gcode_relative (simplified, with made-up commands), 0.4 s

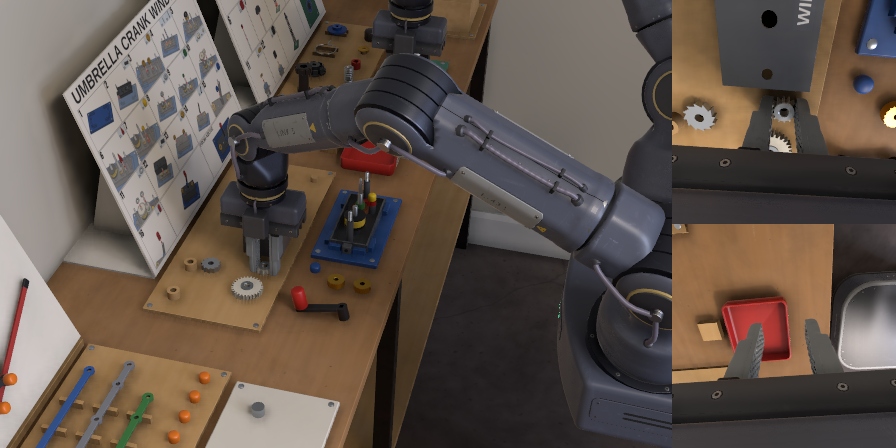R 493 -353 110, 0 0 -100, -100 -3 0, 38. L 598 41 12, 0 0 -100, -100 -4 0, 19. Base. Camera 147 1218 1010, 23 -77 -59, -96 -29 1

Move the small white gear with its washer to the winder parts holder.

T2 G91 G1 X-0.3 Y-0.2 Z0.3 A0.1 B0.0 C-0.5 S32.1
